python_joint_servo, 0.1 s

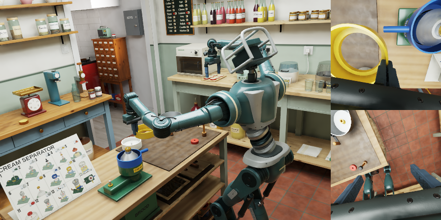R joints 138 33 -119 80 -52 98 -140, 476 -203 397, 0 0 -100, 0 -100 0, 110. L joints 74 72 -57 84 -97 106 6, 449 494 214, 1 0 -100, 6 100 0, 2. Torso joints 383. Base. Camera -813 1235 870, 74 -57 -35, -63 -77 -10
right.servo_j([2.404, 0.567, -2.069, 1.397, -0.908, 1.706, -2.443])
right.gripper.move(0.110)
left.servo_j([1.293, 1.263, -1.003, 1.458, -1.689, 1.850, 0.096])
left.gripper.move(0.002)
torso.move(0.383)
base.move(0.000, 0.000, 0.000)

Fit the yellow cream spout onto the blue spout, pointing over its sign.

left.servo_j([1.330, 1.287, -0.991, 1.392, -1.699, 1.891, -0.159])
left.gripper.move(0.000)
